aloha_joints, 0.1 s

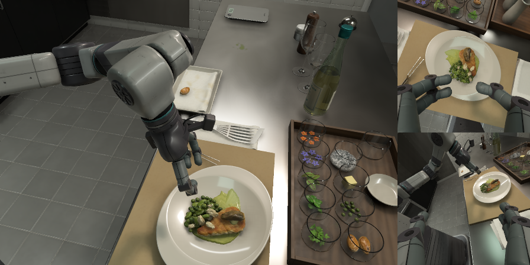R joints 71 27 -29 98 108 -90 82, 581 -33 285, -15 86 -49, 92 -5 -38, 126, tips 0 -75 146, 12 74 147, -12 74 147. L joints 84 51 -51 91 -114 99 -45, 646 289 180, 38 2 -93, 23 -97 7, 39, tips 0 29 130, 12 -27 131, -12 -27 130. Torso joints 229. Camera 719 -66 660, -13 70 -70, 98 22 3
[1.462, 0.883, -0.898, 1.589, -1.984, 1.723, -0.794, 0.31, 0.000, 0.029, 0.130, 0.012, -0.027, 0.131, -0.012, -0.027, 0.130, 1.241, 0.463, -0.503, 1.707, 1.881, -1.577, 1.425, 1.00, 0.000, -0.075, 0.146, 0.012, 0.074, 0.147, -0.012, 0.074, 0.147, 0.229]

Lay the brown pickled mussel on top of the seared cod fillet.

done
